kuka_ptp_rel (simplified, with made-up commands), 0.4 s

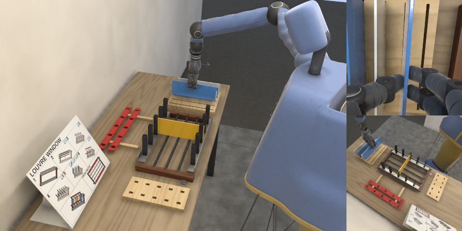R joints 107 47 -122 86 -72 12 15, 840 -451 151, 0 0 -100, -39 92 0, 0, tips 0 -10 175, 15 11 177, -15 11 178. Torso joints 729. Base. Camera -242 1155 1213, 51 -66 -55, -78 -62 3

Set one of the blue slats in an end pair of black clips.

PTP_REL {A1 7.02, A2 -1.26, A3 -0.49, A4 6.04, A5 -3.19, A6 3.31, A7 5.81}
GRIP(0.2)
